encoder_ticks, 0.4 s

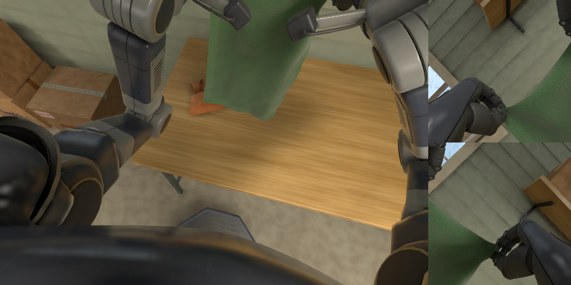R joints 24 71 -47 125 14 -97 37, 510 -95 1301, 69 0 -73, 72 18 67, 2, tips 16 44 122, 21 63 127, 4 60 127, -12 52 122, -27 53 109. L joints 4 55 -21 126 1 -99 10, 513 118 1298, 68 1 -73, -72 17 -67, 0, tips 16 -46 122, 19 -61 126, 4 -55 124, -13 -51 121, -27 -54 109. Torso joints 656. Base. Head 14 64. Camera 94 15 1495, 42 11 -90, 25 -97 0
2318,2851,1515,3467,2212,939,2468,2,16,44,122,21,63,127,4,60,127,-12,52,122,-27,53,109,2098,2673,1811,3477,2056,920,2166,0,16,-46,122,19,-61,126,4,-55,124,-13,-51,121,-27,-54,109,656,0,0,2048,2211,2778

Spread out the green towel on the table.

2338,2847,1530,3461,2220,972,2452,0,19,65,112,20,41,119,5,50,122,-12,52,122,-27,53,109,2088,2687,1800,3457,2046,942,2176,0,19,-66,111,19,-41,118,5,-48,121,-13,-51,121,-27,-53,109,656,0,0,2048,2211,2778
